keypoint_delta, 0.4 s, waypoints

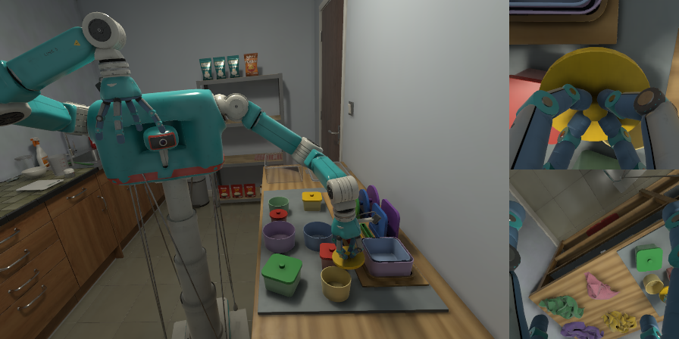R -308 99 607, 0 100 0, 99 0 15, 126, tips 0 -73 123, 72 0 123, 0 72 123, -72 0 123. L 238 525 638, 10 99 -2, 66 -8 -75, 12, tips 0 13 122, 12 0 122, 0 -13 122, -14 0 123. Base. Camera 1485, -3 34 94, 100 9 0

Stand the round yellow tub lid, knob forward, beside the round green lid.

R500500500500500500500500500t500500500m500500500 L539494632597457506618468487t500475481i465500470m500535470r538500466 B500500500
